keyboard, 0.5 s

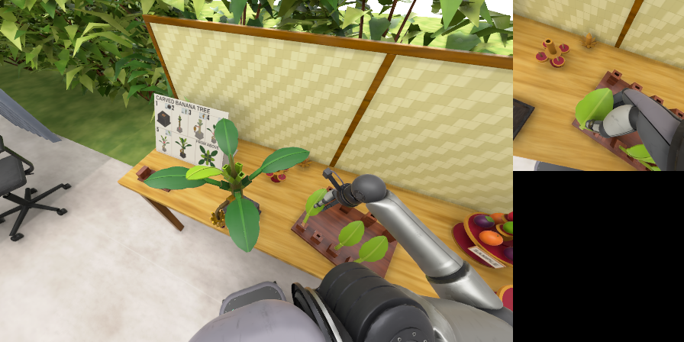R 209 532 272, -60 80 -10, 58 51 63, 4, tips 13 30 105, 18 47 105, 3 47 105, -11 45 102. Base. Camera 744, 0 79 62, 100 0 0

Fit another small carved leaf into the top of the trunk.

> x4 thumb -1 0 0
